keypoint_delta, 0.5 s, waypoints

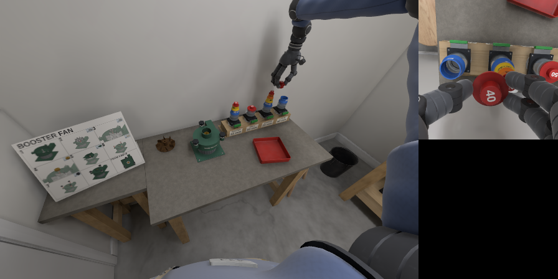R 420 437 866, -2 100 0, -94 -2 -35, 37, tips 0 -30 176, 15 30 178, -15 30 178. Base. Camera 1535, 0 73 69, 100 0 0

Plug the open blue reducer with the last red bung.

R567549539488500497516501507t500512496i500489497m500492498 B500500500
